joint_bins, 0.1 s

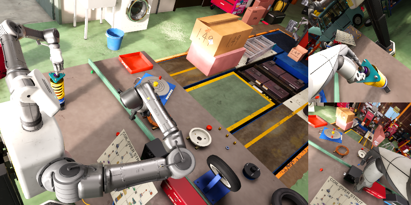R joints 87 44 -54 114 -115 97 -98, 538 -9 1276, 0 9 -100, 100 3 0, 30, tips 14 19 122, 16 82 123, 7 47 80, -11 43 71. L joints 65 105 -111 68 -26 85 38, 362 669 1111, -1 1 -100, 8 100 1, 16, tips 15 -28 134, 16 -73 136, 7 -48 77, -11 -44 70. Torso joints 872. Base. Camera -42 -613 2171, 54 49 -68, 79 -58 21

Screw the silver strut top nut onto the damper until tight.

128 128 128 128 128 128 128 75 128 128 128 128 128 128 128 128 128 128 128 128 124 138 127 144 143 102 152 38 128 128 128 128 128 128 128 128 128 128 128 128 128 128 128 128
